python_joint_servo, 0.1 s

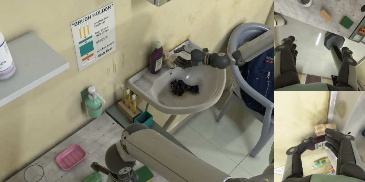R joints 77 69 -121 106 30 -35 -95, 665 -369 189, 95 1 -31, -31 3 -95, 32, tips 0 -26 145, 23 24 146, 0 24 147, -23 23 147. L joints -18 133 9 109 -62 33 -142, 460 446 338, 0 0 -100, 0 -100 0, 126, tips 0 76 145, 23 -74 147, 0 -74 147, -23 -74 147. Torso joints 860. Base. Camera 233 755 1259, 34 -57 -75, -85 -53 1
right.servo_j([1.338, 1.198, -2.111, 1.857, 0.523, -0.613, -1.663])
right.gripper.move(0.032)
right.move_thumb(0.000, -0.026, 0.145)
right.move_index(0.023, 0.024, 0.146)
right.move_middle(0.000, 0.024, 0.147)
right.move_ring(-0.023, 0.023, 0.147)
left.servo_j([-0.321, 2.316, 0.162, 1.900, -1.077, 0.577, -2.476])
left.gripper.move(0.126)
left.move_thumb(0.000, 0.076, 0.145)
left.move_index(0.023, -0.074, 0.147)
left.move_middle(0.000, -0.074, 0.147)
left.move_ring(-0.023, -0.074, 0.147)
torso.move(0.860)
base.move(0.000, 0.000, 0.000)

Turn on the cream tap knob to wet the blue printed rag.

right.servo_j([1.327, 1.166, -2.086, 1.804, 0.508, -0.599, -1.664])
right.gripper.move(0.031)
right.move_index(0.023, 0.024, 0.147)
right.move_ring(-0.023, 0.024, 0.146)
left.servo_j([-0.320, 2.316, 0.161, 1.900, -1.078, 0.577, -2.477])
